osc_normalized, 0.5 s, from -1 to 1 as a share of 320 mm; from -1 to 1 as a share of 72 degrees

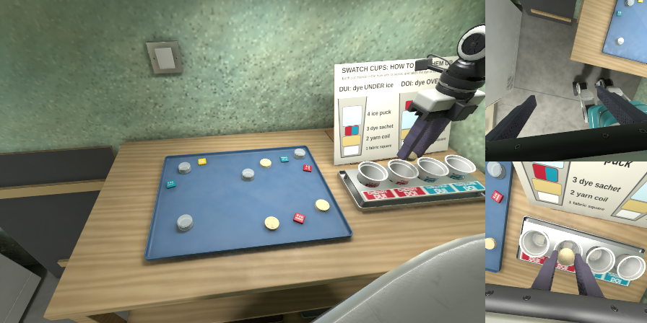R 317 -623 123, 0 1 -100, -26 -97 -1, 35. L 341 279 426, 0 0 -100, 0 -100 0, 128. Base. Head -28 43. Camera 143 -39 492, 65 -34 -68, -47 -88 0

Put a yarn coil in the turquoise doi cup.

[-0.157, -0.379, -0.023, -0.001, 0.001, -0.025, 0.51, 0.000, 0.000, 0.000, 0.000, 0.000, 0.000, -1.00, 0.000, 0.000, 0.000, 0.000, 0.000]
